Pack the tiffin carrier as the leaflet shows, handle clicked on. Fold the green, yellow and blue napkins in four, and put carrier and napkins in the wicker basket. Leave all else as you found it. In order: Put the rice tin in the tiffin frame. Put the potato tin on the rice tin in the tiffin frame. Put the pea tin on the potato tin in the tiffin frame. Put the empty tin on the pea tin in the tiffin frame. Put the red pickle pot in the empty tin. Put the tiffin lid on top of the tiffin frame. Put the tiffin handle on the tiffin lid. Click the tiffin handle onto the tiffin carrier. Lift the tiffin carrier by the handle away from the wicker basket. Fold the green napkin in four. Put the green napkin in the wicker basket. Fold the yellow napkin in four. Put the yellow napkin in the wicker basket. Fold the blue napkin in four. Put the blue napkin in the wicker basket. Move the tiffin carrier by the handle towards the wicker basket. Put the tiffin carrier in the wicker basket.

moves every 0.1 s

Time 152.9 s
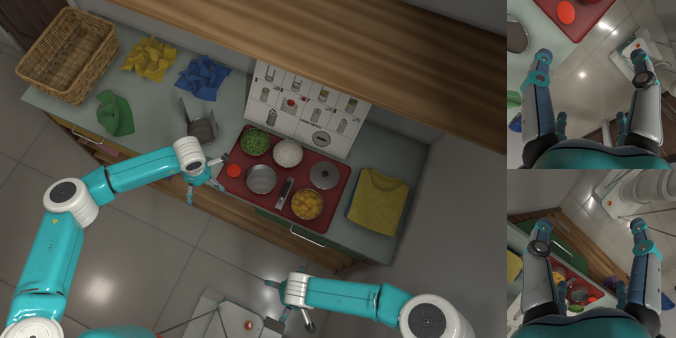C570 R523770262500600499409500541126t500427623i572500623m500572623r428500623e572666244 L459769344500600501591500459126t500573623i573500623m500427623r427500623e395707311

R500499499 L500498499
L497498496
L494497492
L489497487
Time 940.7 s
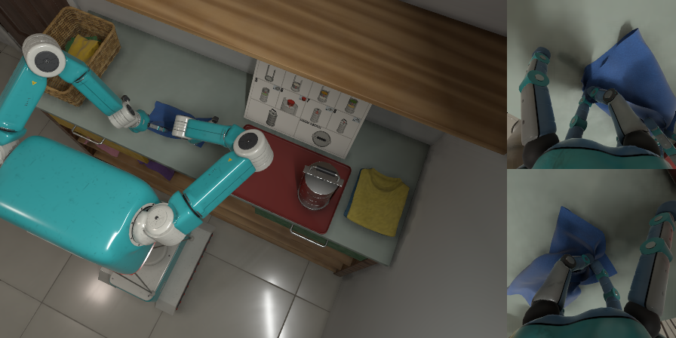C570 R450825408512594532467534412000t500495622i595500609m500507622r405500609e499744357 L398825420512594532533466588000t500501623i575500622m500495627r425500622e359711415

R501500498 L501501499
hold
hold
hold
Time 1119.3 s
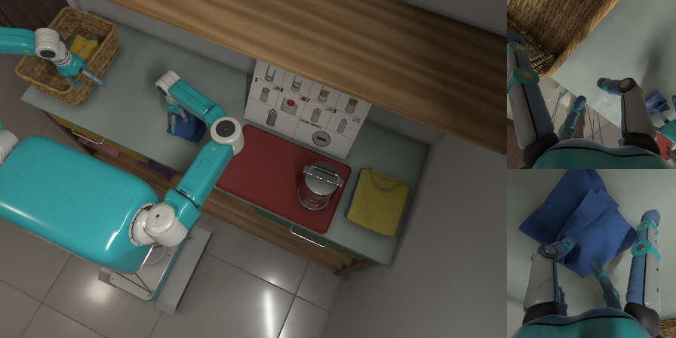C570 R431820427500600500406500534036t500457627i583500619m500506622r417500619e480757374 L350784448506599512541486590028t500521623i596500609m500479623r405500610e281707421

Rt500474497
Rt500474495i496500502r504500502
Rt500481496
Rt500485496
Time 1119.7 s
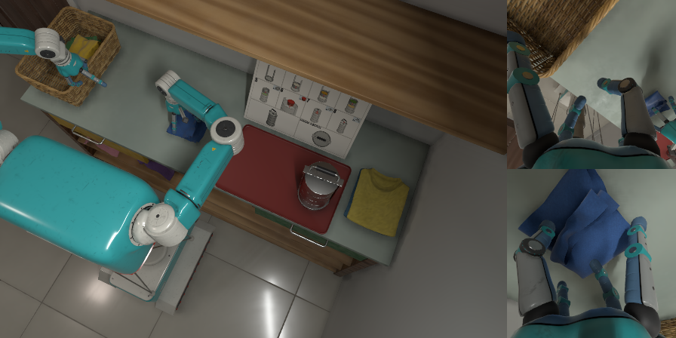C570 R431820427500600500406500534063t500429622i574500624m500505622r426500624e480757374 L350784448506599512541486590028t500521623i596500609m500479623r405500610e281707421

Rt500489496
Rt500490496i504500498
Rt500491496i504500498r496500498
Rt500502502i506500497r494500497
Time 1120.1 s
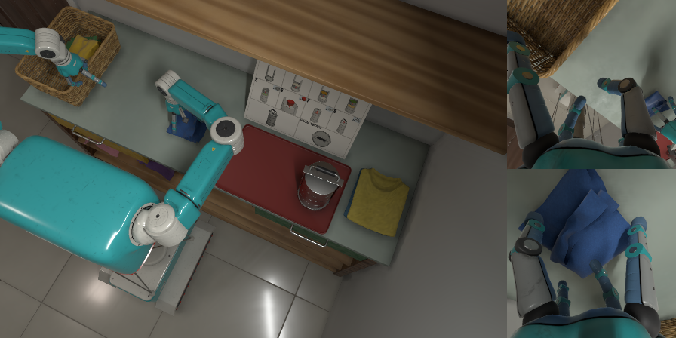C570 R431820427500600500406500534075t500417617i575500624m500505622r426500624e480757374 L350784448506599512541486590028t500521623i596500609m500479623r405500610e281707421

Rt500496498i506500497
Rt500496498i501500499r498500499
Rt500495497i498500501r501500500
Ri496500502r502500501
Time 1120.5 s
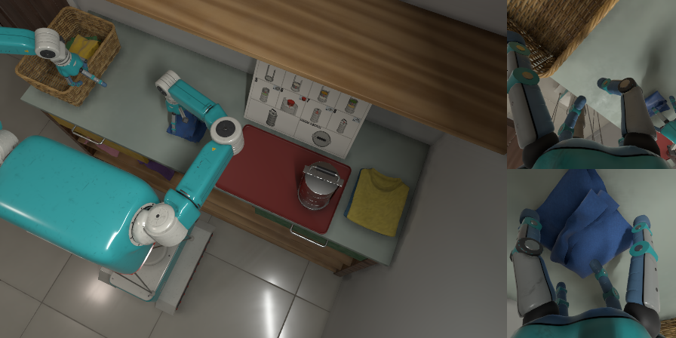C570 R431820427500600500406500534078t500414616i576500623m500505622r424500623e480757374 L350784448506599512541486590028t500521623i596500609m500479623r405500610e281707421

Ri494500502r503500501
Ri496500502r505500502
Rt500499500i496500501
Ri496500501r505500502
Rt500501500i497500501r505500501
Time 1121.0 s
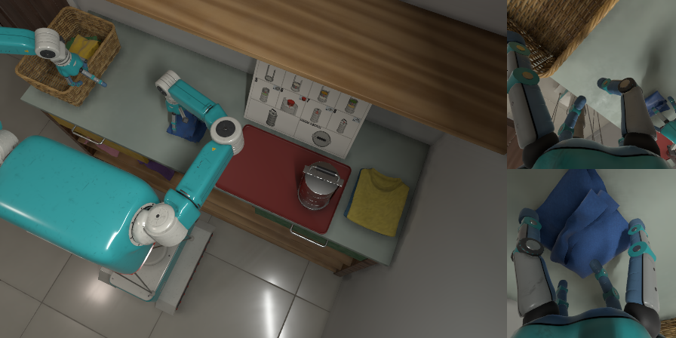C570 R431820427500600500406500534079t500413616i569500625m500505622r430500625e480757374 L350784448506599512541486590028t500521623i596500609m500479623r405500610e281707421

Rt500501500i496500501
Rt500501500i495500501r504500501
Rt500501500i496500501r505500501
Rt500500501i506500496r496500497
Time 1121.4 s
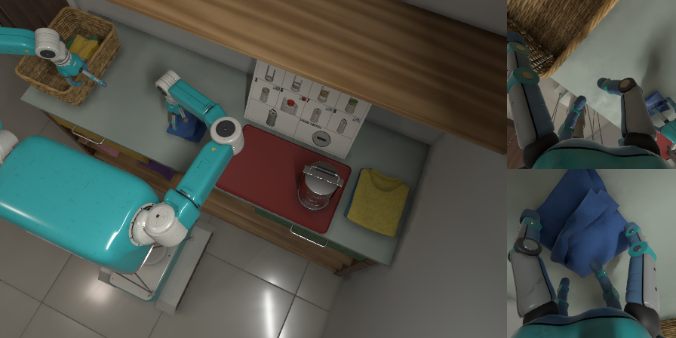C570 R431820427500600500406500534077t500415616i565500626m500505622r435500626e480757374 L350784448506599512541486590028t500521623i596500609m500479623r405500610e281707421

Rt500499500i499500499r502500500
Ri497500500r503500500
Ri492500501r507500501
Ri493500501
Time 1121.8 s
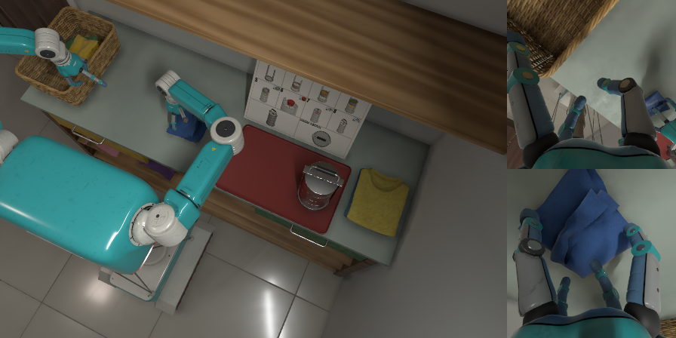C570 R431820427500600500406500534078t500414616i562500625m500505622r438500626e480757374 L350784448506599512541486590028t500521623i596500609m500479623r405500610e281707421

Ri494500500r505500500
Ri494500500r505500500
Ri494500500r505500500
Ri494500500r505500499
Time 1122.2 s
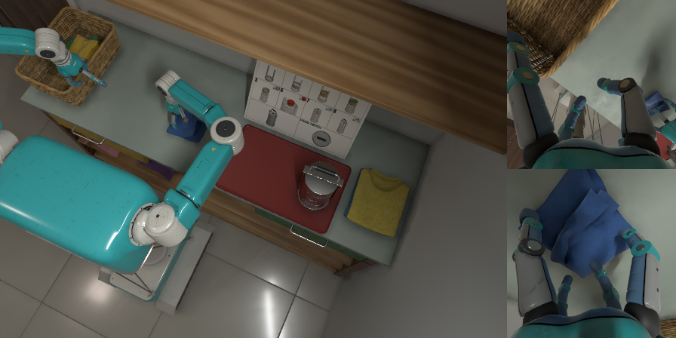C570 R431820427500600500406500534078t500413616i555500625m500505622r444500626e480757374 L350784448506599512541486590028t500521623i596500609m500479623r405500610e281707421

Ri494500499r505500499
Rt500499500i495500499r505500499
Ri495500499r505500499
Ri495500499r505500499
Rt500501500i495500499r505500499
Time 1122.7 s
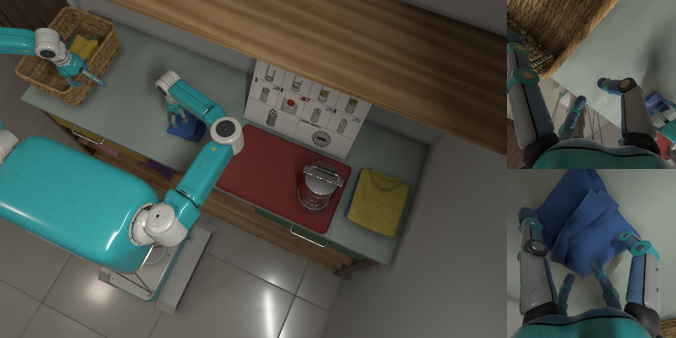C570 R431820427500600500406500534079t500413616i548500624m500505622r451500624e480757374 L350784448506599512541486590028t500521623i596500609m500479623r405500610e281707421

R499500499r504500499
R499502499i498500499
R500504499500499500500t500499499
R500505499
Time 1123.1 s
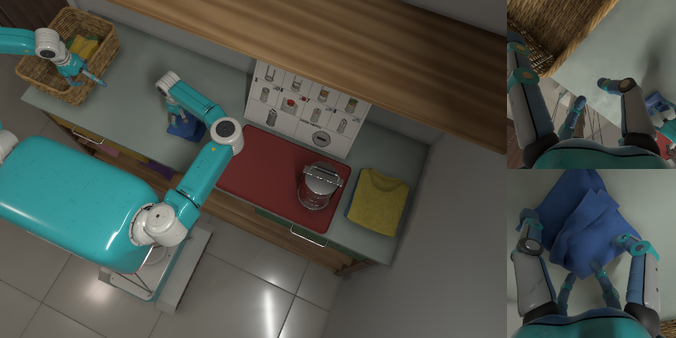C570 R431821427500600500406500533078t500413616i545500623m500505622r455500623e480757374 L350784448506599512541486590028t500521623i596500609m500479623r405500610e281707421

R499506499
R499507499500499500500t500499500
R500507499
R502506498
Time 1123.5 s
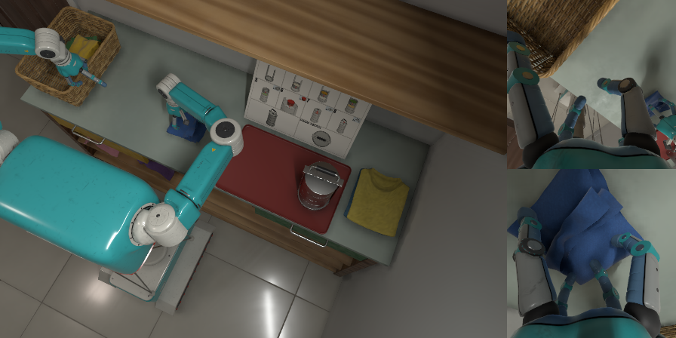C570 R431824427500600500405500532080t500412615i544500623m500505622r455500623e479759374 L350784448506599512541486590028t500521623i596500609m500479623r405500610e281707421

R504504497t500501501
R506501497
R507499497
R508498497t500501500
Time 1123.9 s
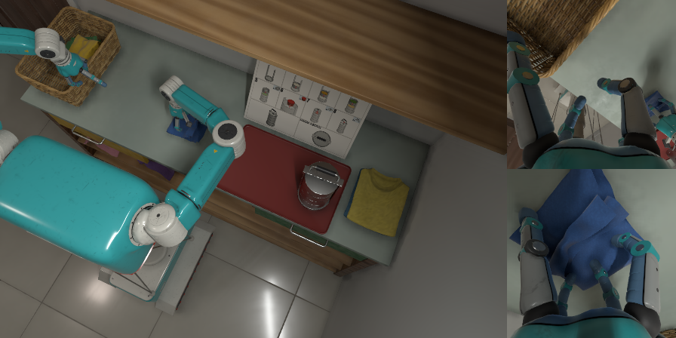C570 R433826426500600500405500532079t500413616i544500623m500505622r455500623e481760373 L350784448506599512541486590028t500521623i596500609m500479623r405500610e281707421

R508498497
R508499496
R508499496t500499499
R508499496
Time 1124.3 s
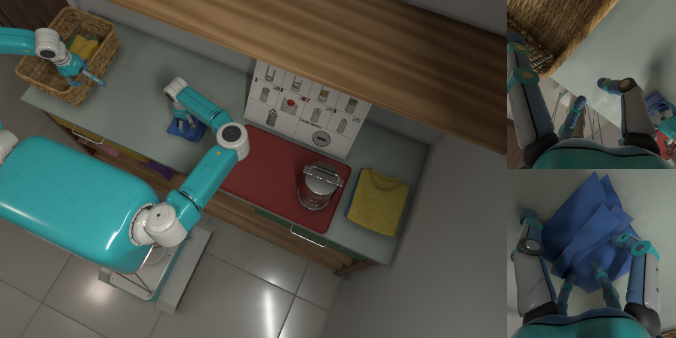C570 R437826425500600500405500532078t500413616i545500623m500505622r455500623e484760371 L350784448506599512541486590028t500521623i596500609m500479623r405500610e281707421

R508499497
R508499497t500499500
R508498496
R508498496500501500500
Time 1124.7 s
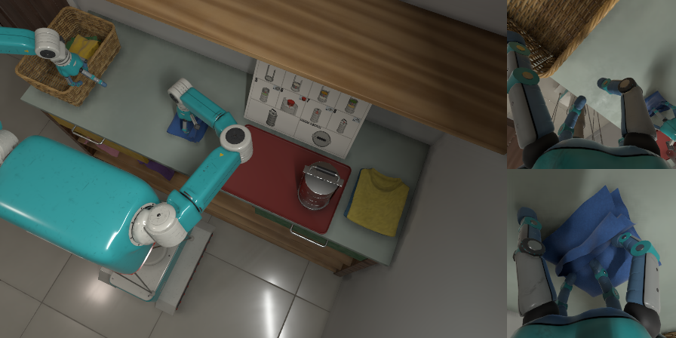C570 R440826423500600500405500532080t500412615i544500623m500505622r455500623e487760369 L350784448506599512541486590028t500521623i596500609m500479623r405500610e281707421

R507499497t500501501
R506499497
R505499498
R503499498t500501500
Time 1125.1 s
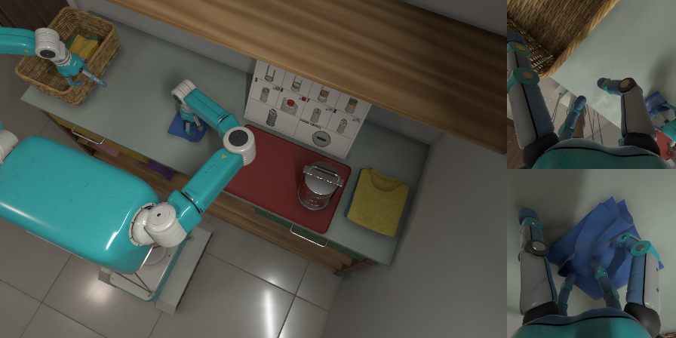C570 R443826422500600500406500533079t500413616i544500623m500505622r455500623e489760367 L350784448506599512541486590028t500521623i596500609m500479623r405500610e281707421

hold
hold
Rt500499499
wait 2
R501498499500501500500t500499500
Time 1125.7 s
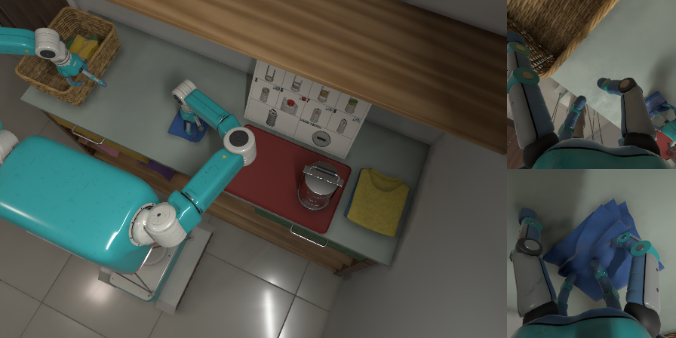C570 R444826422500600500406500533079t500413615i544500623m500505622r455500623e489760367 L350784448506599512541486590028t500521623i596500609m500479623r405500610e281707421

R503498498
R505498498
R506498497500501499500t500501501
R507498497
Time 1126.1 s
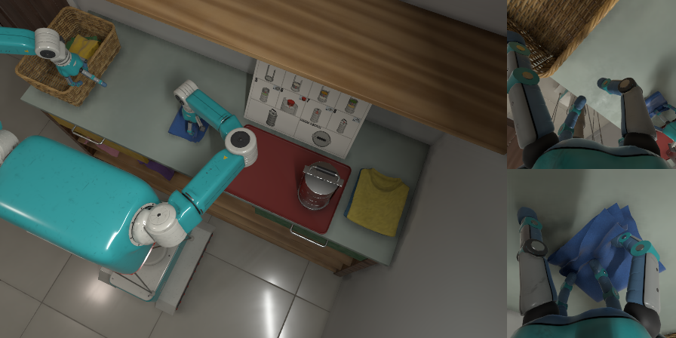C570 R445826421500600500406500534080t500412615i544500623m500505622r455500623e490760366 L350784448506599512541486590028t500521623i596500609m500479623r405500610e281707421

R507498496500501500500
R507498496500502500500t500501500
R507497496
R508497496500501500500
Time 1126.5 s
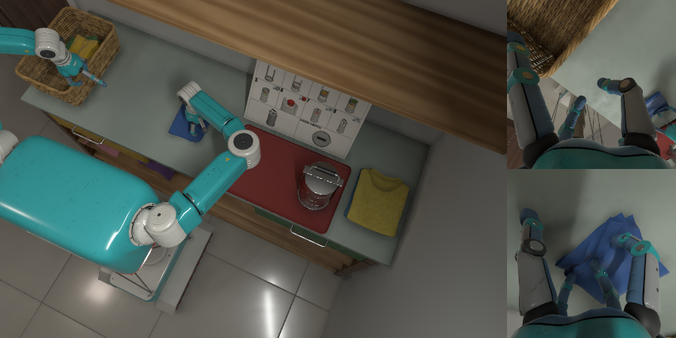C570 R449825420501600500407501536078t500414616i544500623m500505622r455500623e493759364 L350784448506599512541486590028t500521623i596500609m500479623r405500610e281707421

R507497496t500499499
R506496496500501500500
R506494497
R505493497t500499500
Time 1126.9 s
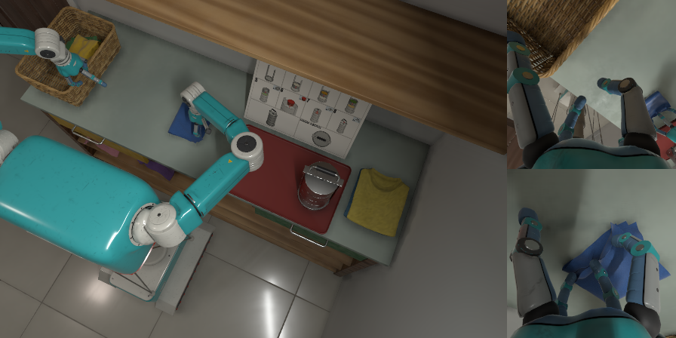C570 R452824419501600500407501537079t500413615i544500623m500505622r455500623e495758362 L350784448506599512541486590028t500521623i596500609m500479623r405500610e281707421

R504492497e504493497
R503491497
R503491497t500501501
R503492498
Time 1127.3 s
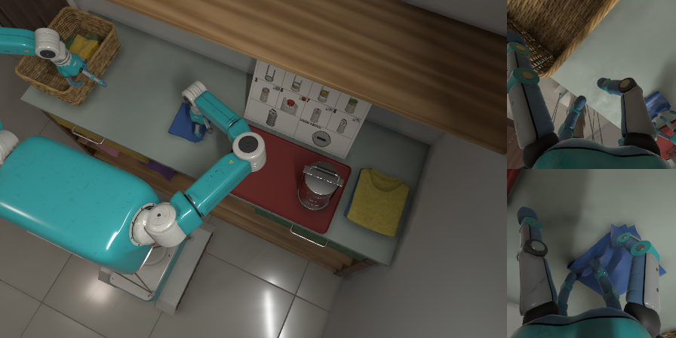C570 R453821418501600500407501537080t500412615i544500623m500505622r455500623e497756361 L350784448506599512541486590028t500521623i596500609m500479623r405500610e281707421

R502493498
R501494498t500501500
R501496498
hold
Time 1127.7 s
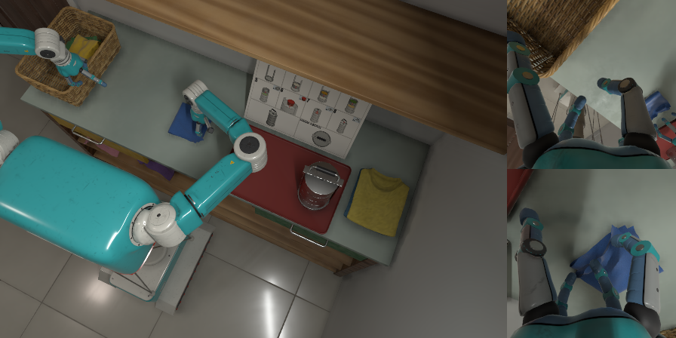C570 R454819417501600500407501537078t500414616i544500623m500505622r455500623e497755360 L350784448506599512541486590028t500521623i596500609m500479623r405500610e281707421

Rt500499499
hold
hold
R501497498t500499500 L504500498
R502495497500501500500 L509501496
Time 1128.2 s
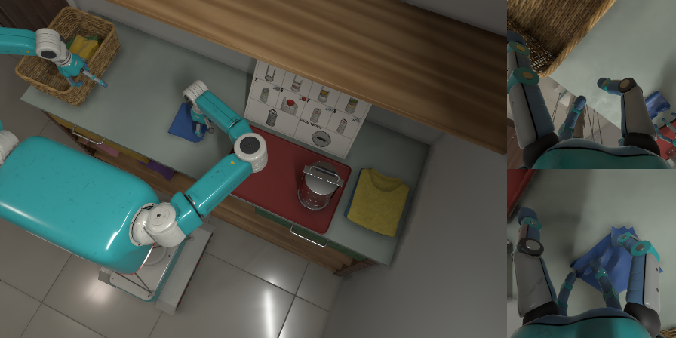C570 R455819417501600500407501537080t500412615i544500623m500505622r455500623e497755360 L351784447506599512541486590028t500521623i596500609m500479623r405500610e282707422

R505493495 L515502494
R506492493t500501501 L519504493499500501500
R507491492 L523505492
R508490492500501501500 L525505492
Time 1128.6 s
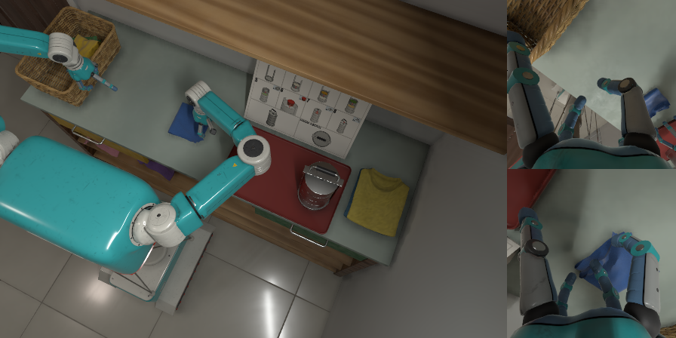C570 R457816414500600500408501538079t500413616i544500623m500505622r455500623e500753357 L360787444505599511541488590028t500521623i596500609m500479623r405500610e290706425

R509490492t500501500 L526505492499500500500
R508490492500501500500 L525506491
R508490492 L525506491e529497505
R507489492t500499499 L526505492499500500500
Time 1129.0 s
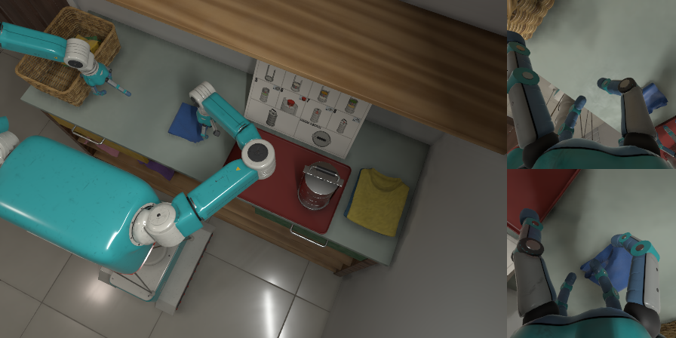C570 R461812411500600500408500539078t500414616i544500623m500505622r455500623e503751353 L371790441504599510541489590028t500521623i596500609m500479623r405500610e303705427

R508489491500501500500 L526505491
R508490492 L526506491
R508490492t500499500 L525506491499500500500
R508490492500501500500 L526505492
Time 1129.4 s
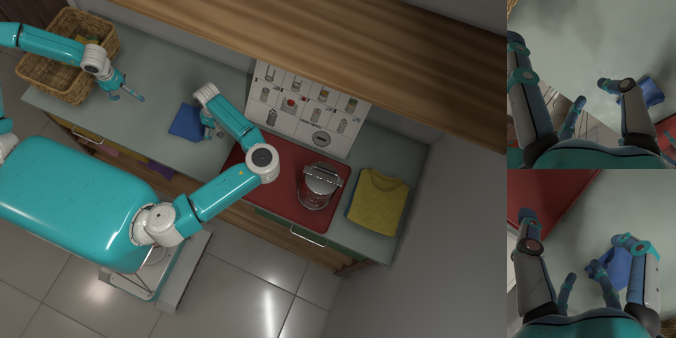C570 R465808407500600500408500540080t500412615i544500623m500505622r455500623e506748349 L383793437504600508541491591028t500521623i596500609m500479623r405500610e315706429

R508490491 L526506492
R508489491t500501501 L525506491499500501500
R508489492500501500500 L525506491
R508489491 L525506492
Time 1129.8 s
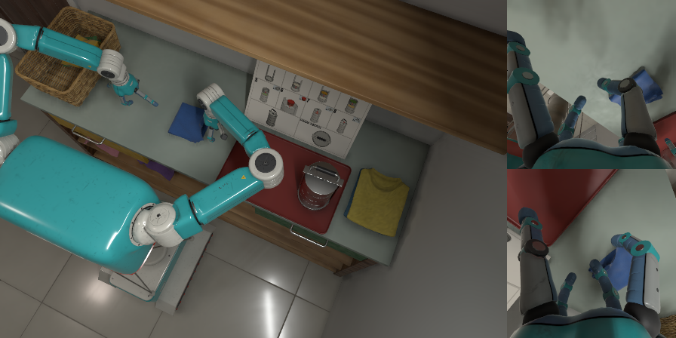C570 R468804404500600500409500542079t500413616i544500623m500505622r455500623e508746344 L394796434503600507541492591028t500521623i596500609m500479623r405500610e327708430

R509489490500501500500t500501500 L525507491
R510489489500502500500 L525508491499500500500
R511489489500502500500 L524509491e526508496
R511489488500502500500t500499499 L524510491
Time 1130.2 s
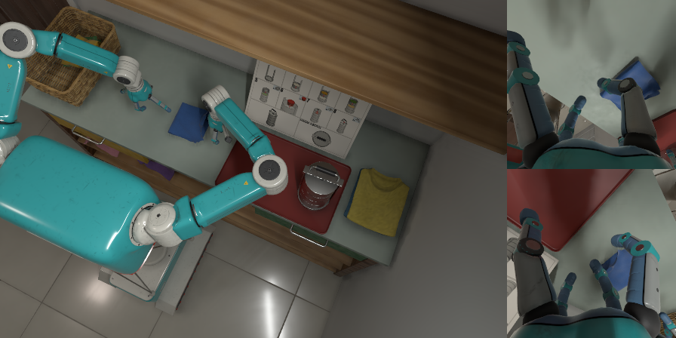C570 R473800400500600500410500544078t500414616i544500623m500505622r455500623e511744339 L405800430502600506541493591028t500521623i596500609m500479623r405500610e338712428

R512488487500503500500 L523510491
R512487486500503500500e506491482 L523511491500500500500
R512487486500503500500t500499500e505490482 L523512491
R513488485500503500500e505492481 L523512491
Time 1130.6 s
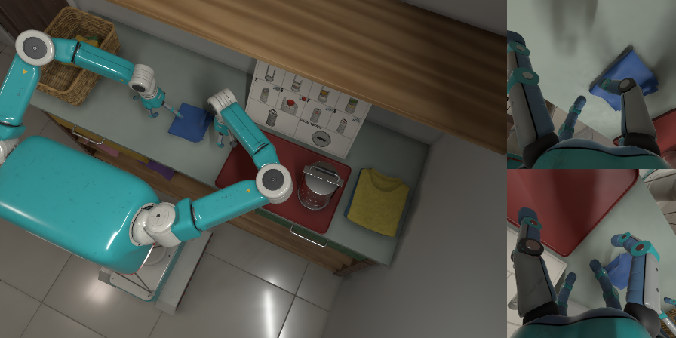C570 R478795394500600500412500548080t500412615i544500623m500505622r455500623e513740331 L415806426502600506541494591028t500521623i596500609m500479623r405500610e349717426

R513488485500503500500e504493482 L522512491499500500500
R513487485500503500500t500501501 L522512491
R513487486500503500500 L523513491
R513487486500504500500 L523512491
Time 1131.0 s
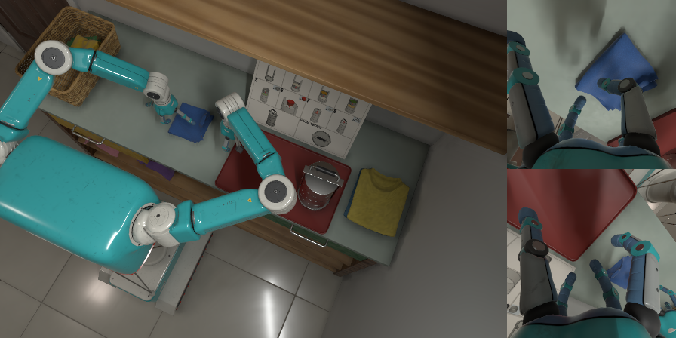C570 R484790388500600501415500552079t500413616i544500623m500505622r455500623e515737323 L425812422502600505541495591028t500521623i596500609m500479623r405500610e359724423

R513487485500504500500t500501500 L523512491
R512488485500503500500 L522512491
R511489487500503500500 L519511492
R509491490t500499499 L516508493500500500500
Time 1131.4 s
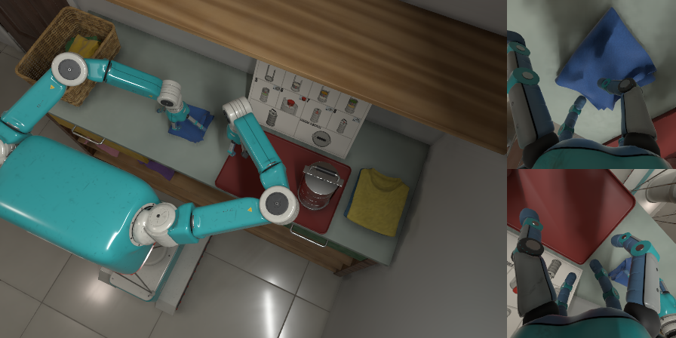C570 R489785382500600501417500556078t500414616i544500623m500505622r455500623e515735315 L434817419502600505541495591028t500521623i596500609m500479623r405500610e367732419

R507493493500501500500 L512505495
R504494494499501500500 L508504496
R502496496t500499500 L504501498
R501498498500501500500
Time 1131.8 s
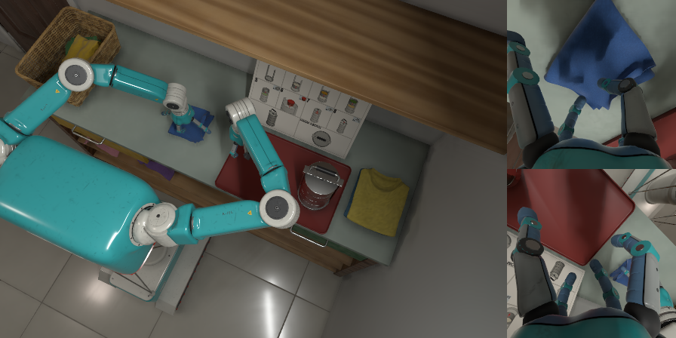C570 R491784380500600500418500557080t500412615i544500623m500505622r455500623e515734312 L437819418501600505541495591028t500521623i596500609m500479623r405500610e371735416

hold
Rt500501501
R499499500 Lt500493500
Lt500489500
Rt500501500 Lt500489500
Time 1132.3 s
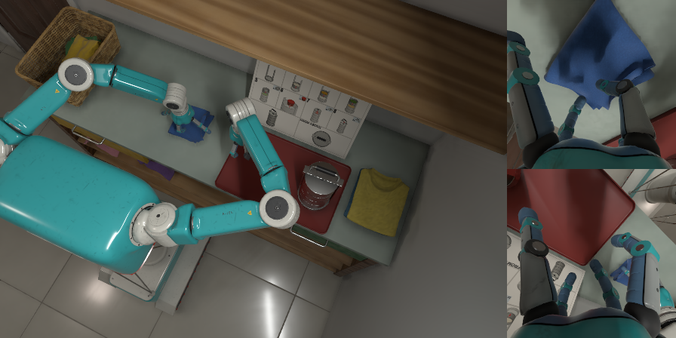C570 R491784380500600500418500557079t500413616i544500623m500505622r455500623e515734312 L437819418502600505541495591023t500515623i596500609m500479623r405500610e371735417

hold
hold
Rt500499499
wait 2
Rt500499500
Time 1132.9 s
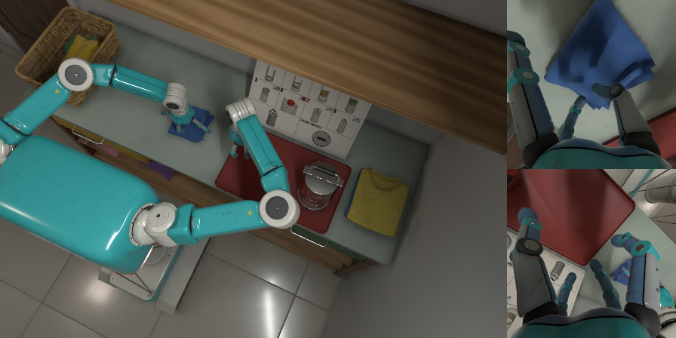C570 R491784380500600500418500557079t500413615i544500623m500505622r455500623e515734312 L437819418502600505541495591016t500509623i596500609m500479623r405500610e371735417

hold
hold
Rt500501501 Lm500491500
Lm500490500
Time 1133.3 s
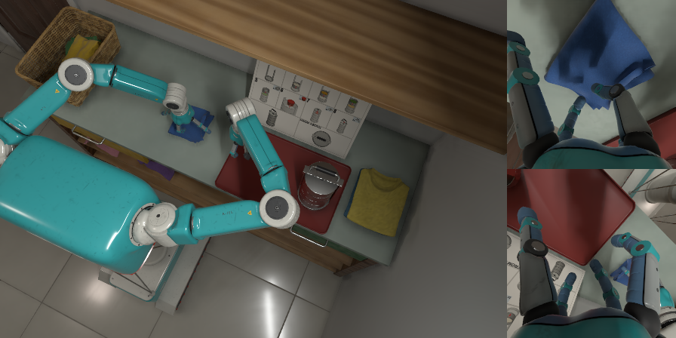C570 R491784380500600500418500557079t500412616i544500623m500505622r455500623e515734312 L437819418502600505541495591019t500509623i596500609m500476623r405500610e371735417

Lm500490500
Rt500501500 Lm500489501
Lm500488500
Lm500488500
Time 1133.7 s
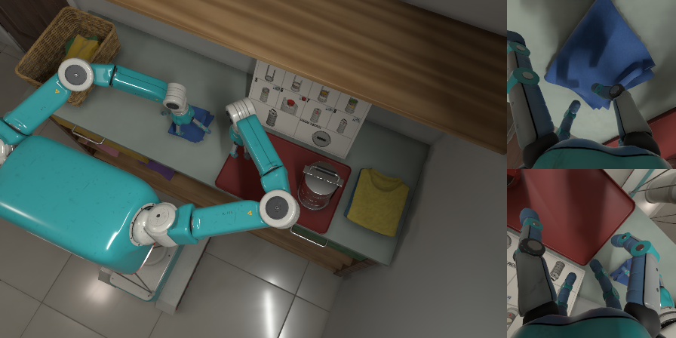C570 R491784380500600500418500557078t500414616i544500623m500505622r455500623e515734312 L437819418502600505541495591032t500509623i596500609m500463624r405500610e371735417

Rt500499499 Lm500490499
Lm500494500
hold
Rt500499500 Lr498500498
Lm500499500
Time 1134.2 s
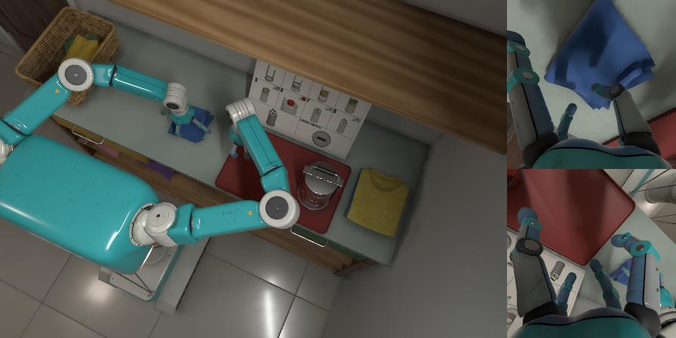C570 R491784380500600500418500557079t500412615i544500623m500505622r455500623e515734312 L437819418502600505541495591039t500509623i596500609m500456623r405500610e371735417

hold
Rt500501501 Le498504503
L500500500
L501502500499500500500
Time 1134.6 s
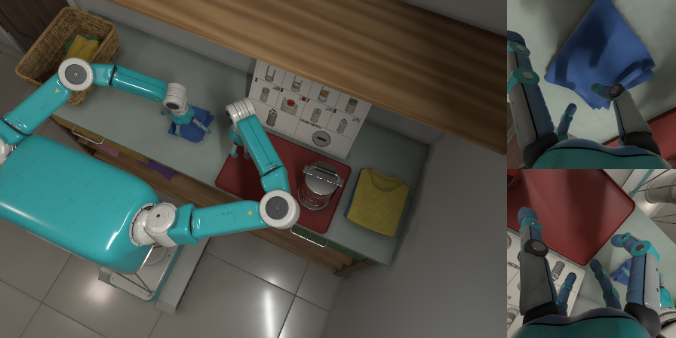C570 R491784380500600500418500557079t500412616i544500623m500505622r455500623e515734312 L437819418502600505541495591040t500509623i596500609m500455623r405500610e370736417

Rt500501500 L501504499e498509503
L501505499e499512504
L502506500
Rt500499499 L503506500500501499500
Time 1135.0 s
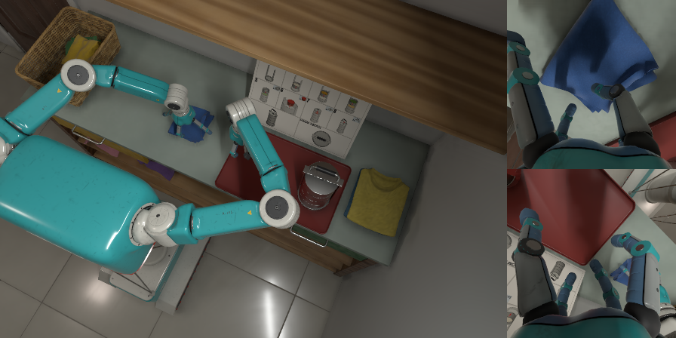C570 R491784380500600500418500557078t500414616i544500623m500505622r455500623e515734312 L438822418501600504541496591040t500509623i596500609m500455623r405500610e370740418

L502507500
L501506500
Rt500499500 L500507499
L500507499
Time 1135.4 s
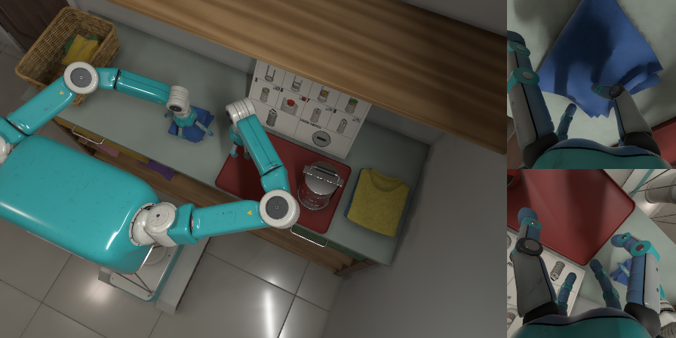C570 R491784380500600500418500557079t500412615i544500623m500505622r455500623e515734312 L439825418502600504542496591040t500509623i596500609m500455623r405500610e371743418

L500506499
Rt500501501 L500504499
L499503500
L499503500
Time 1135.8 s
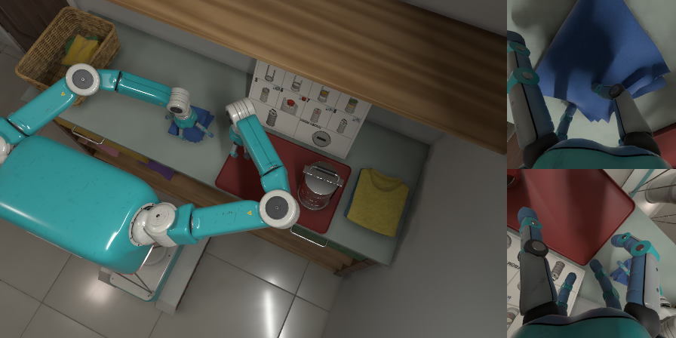C570 R491784380500600500418500557079t500412616i544500623m500505622r455500623e515734312 L439827418502600503542496591040t500509623i596500609m500455623r405500610e371744418

Rt500501500 L500503500
hold
hold
Rt500499499
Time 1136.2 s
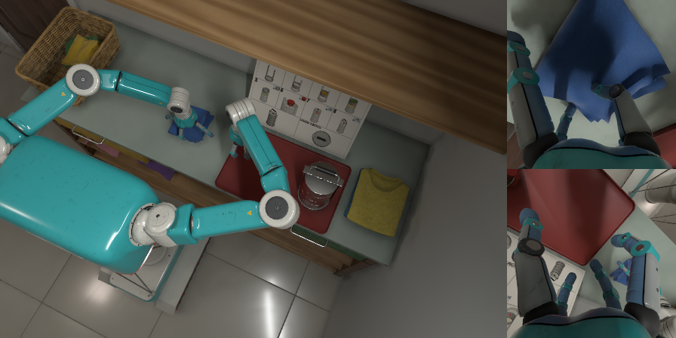C570 R491784380500600500418500557078t500414616i544500623m500505622r455500623e515734312 L439827418502600503542496591040t500508623i596500609m500455623r405500610e371745418

L499503499502500499500
L499503499503500499500
Rt500499500
hold
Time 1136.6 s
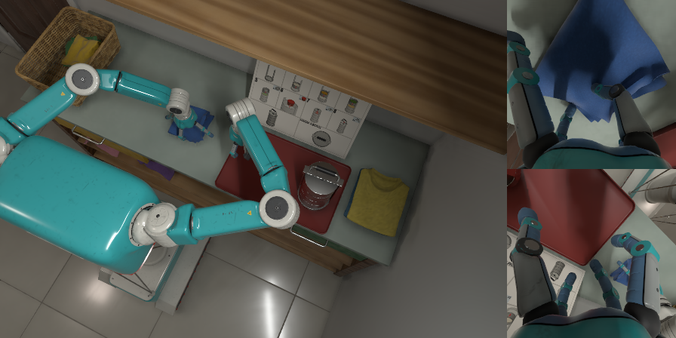C570 R491784380500600500418500557079t500412615i544500623m500505622r455500623e515734312 L439827418503600504542495591039t500508623i596500609m500455622r405500609e371744418

hold
Rt500501501 Lm500510501
hold
Lm500510501
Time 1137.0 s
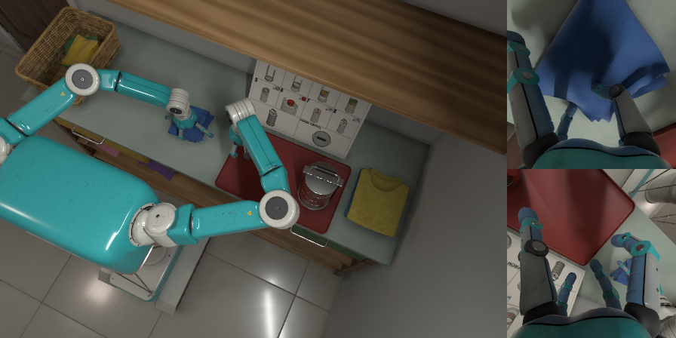C570 R491784380500600500418500557079t500413616i544500623m500505622r455500623e515734312 L438827418502600504542495591038t500508623i596500609m500457623r405500609e371744418

Rt500501500 L500503501m500511501
hold
hold
Rt500499499
hold
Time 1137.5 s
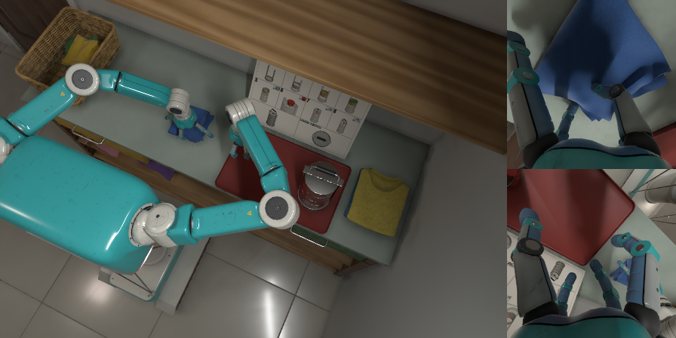C570 R491784380500600500418500557079t500413615i544500623m500505622r455500623e515734312 L439827417502600504542495591034t500508623i596500609m500461623r405500609e371744418

Lm500508500
Rt500499500
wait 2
Rt500501501
Lm500509501
Lm500507502
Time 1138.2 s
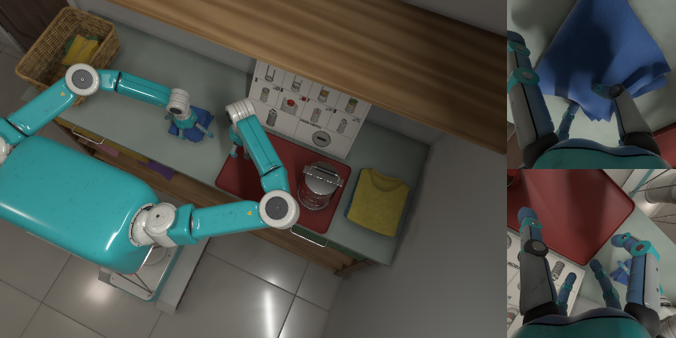C570 R491784380500600500418500557079t500412616i544500623m500505622r455500623e515734312 L439827417502600504542495591033t500508623i596500609m500462623r405500609e371744418

Rt500501500 Lm500508502
Lm500509501
Lm500510500
Rt500499499 Lm500510500
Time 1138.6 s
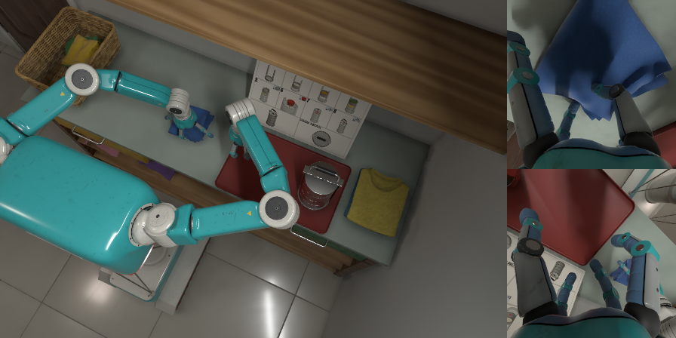C570 R491784380500600500418500557078t500414616i544500623m500505622r455500623e515734312 L439827417502600504542496591031t500508623i596500609m500464624r405500609e371744418

Lm500510500
Lm500510500
Rt500499500 Lm500510500
Lm500510500
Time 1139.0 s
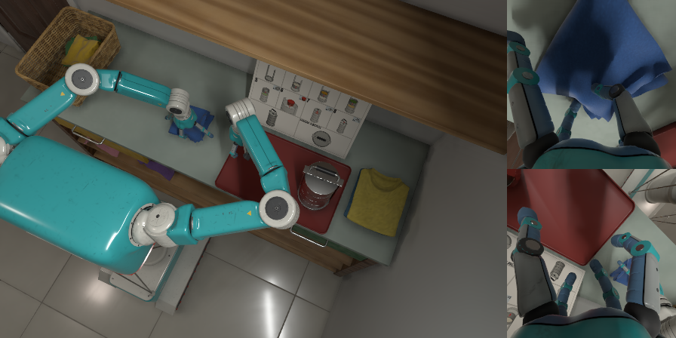C570 R491784380500600500418500557080t500412615i544500623m500505622r455500623e515734312 L439827417502600504542495591027t500508623i596500609m500468624r405500609e371744418

Lm500510499
Rt500501501 Lm500510499
Lm500510499
Lm500509499
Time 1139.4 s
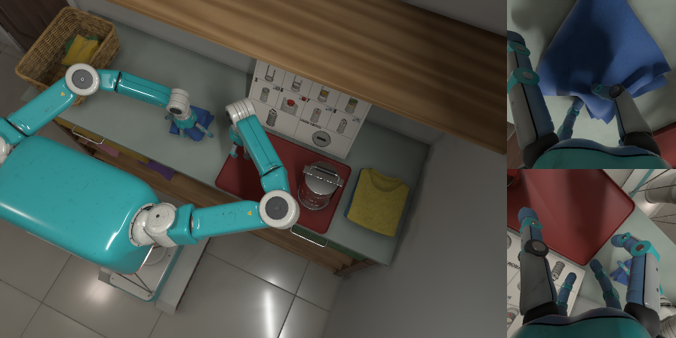C570 R491784380500600500418500557079t500413616i544500623m500505622r455500623e515734312 L439827418503600504542495591019t500508623i596500609m500475623r405500609e371744418

Rt500501500
hold
hold
Rt500499499
L499503501501500500500
